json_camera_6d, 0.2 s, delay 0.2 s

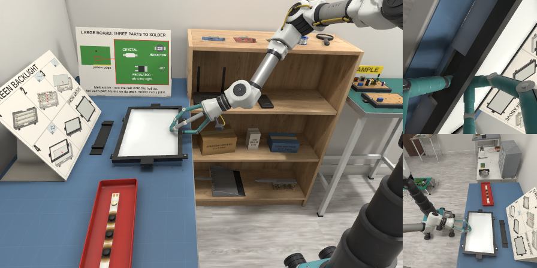R -109 -17 1046, -87 43 23, -49 -70 -53, 1, tips 0 -14 198, 3 1 197, -4 1 197. Base. Camera 618, 5 -82 -56
{"arm": {"position": [-0.109, -0.017, 1.046], "rotation": [0.065, 0.573, -0.817, -0.488, -0.696, -0.527], "gripper": 0.001, "thumb": [0.000, -0.014, 0.198], "index": [0.003, 0.001, 0.197], "middle": [-0.004, 0.001, 0.197]}, "base": [0.000, 0.000, 0.000]}

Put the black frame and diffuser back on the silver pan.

{"arm": {"position": [-0.109, -0.019, 1.046], "rotation": [0.065, 0.573, -0.817, -0.502, -0.689, -0.523], "gripper": 0.023, "thumb": [0.000, -0.019, 0.200], "index": [0.016, 0.009, 0.199], "middle": [-0.016, 0.009, 0.199]}, "base": [0.000, 0.000, 0.000]}
